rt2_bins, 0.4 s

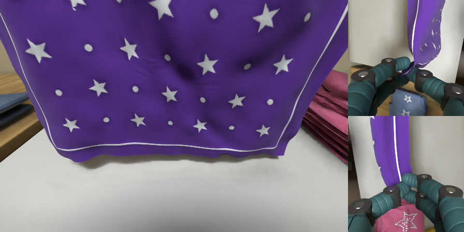R 340 -140 329, 36 24 -90, 93 -4 36, 0, tips 0 -3 144, 12 3 146, -12 2 146. L 347 140 329, 38 -18 -91, -93 -4 -38, 0, tips 0 8 144, 12 -3 147, -12 -2 146. Base. Head 0 31. Camera 191 0 178, 85 0 -52, 0 -100 0

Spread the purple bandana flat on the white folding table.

0 130 128 124 128 128 128 255 128 128 128 128 128 128 128 128 128 130 128 124 128 128 128 255 128 128 128 128 128 128 128 128 128 128 128 128 128 128
